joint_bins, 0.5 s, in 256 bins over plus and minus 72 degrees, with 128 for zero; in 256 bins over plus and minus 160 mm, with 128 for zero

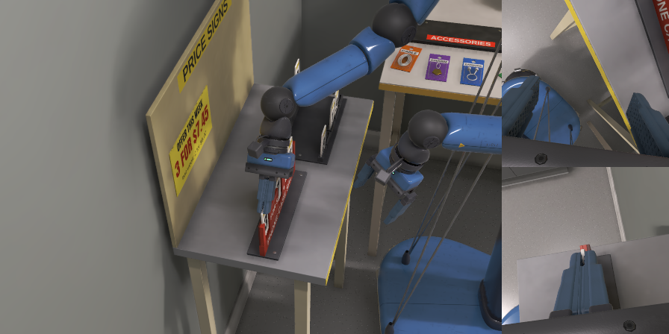R joints -37 38 46 27 -57 130, 561 257 136, 13 59 -80, 98 -22 0, 2. L joints 5 -32 132 3 -78 -144, 322 225 130, 38 -2 -93, 60 -76 26, 94. Torso joints 831. Base. Camera 466 1259 1246, 8 -71 -70, -100 -7 -5

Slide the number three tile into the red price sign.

128 129 124 129 131 126 41 128 128 128 128 128 128 255 128 128 128 128
